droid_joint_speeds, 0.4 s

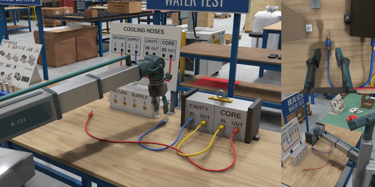R joints -60 97 151 169 3 -83 -14, 456 725 83, 8 25 -97, 96 -28 0, 38. Torso joints 567. Base. Camera 812 -577 610, -31 90 -32, 95 32 -1

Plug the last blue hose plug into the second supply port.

[-0.01, -0.08, 0.004, 0.004, -0.01, 0.08, 0.04, 0.61, 0.000, 0.000, 0.000, 0.000]
